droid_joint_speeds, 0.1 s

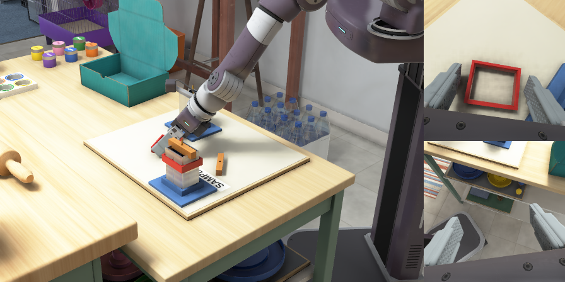R joints 50 -2 33 138 64 47 4, 273 -214 1075, 39 56 -73, 88 -45 13, 94. L joints 13 47 69 31 92 23 59, 607 229 854, 60 -26 -76, -39 -92 0, 89. Torso joints 798. Base. Camera 605 1478 1532, -8 -87 -48, -100 8 1

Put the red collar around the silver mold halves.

[-0.02, 0.00, 0.00, -0.01, 0.01, 0.00, 0.01, 0.00, 0.00, 0.03, -0.02, -0.01, -0.01, 0.00, 0.01, 0.05, 0.000, 0.000, 0.000, 0.00]
